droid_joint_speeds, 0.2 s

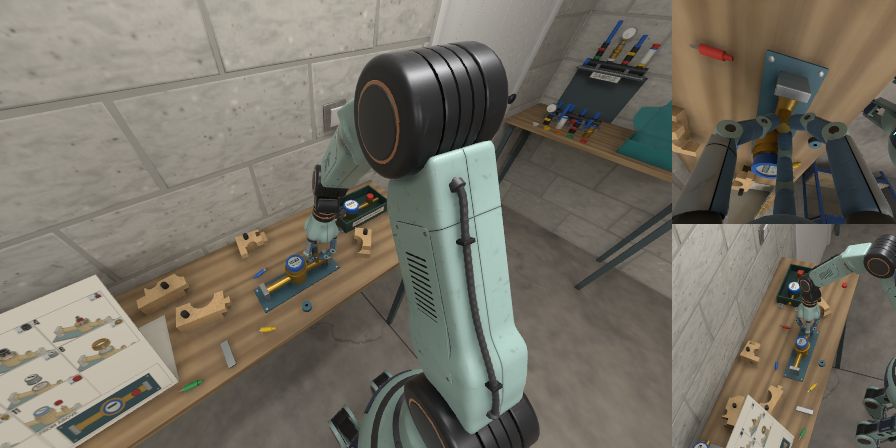R joints 12 20 113 20 43 167, 419 -36 72, 1 21 -98, -97 25 4, 12, tips 0 -14 146, 11 8 146, -12 8 147. Torso joints 266. Base. Camera 38 164 655, 56 -40 -73, -58 -81 0

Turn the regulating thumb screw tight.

[-0.01, 0.00, 0.00, -0.01, -0.01, -0.02, 0.93, 0.000, -0.050, 0.020, 0.060, 0.045, 0.035, -0.065, 0.050, 0.040, 0.000, 0.000, 0.000, 0.00]
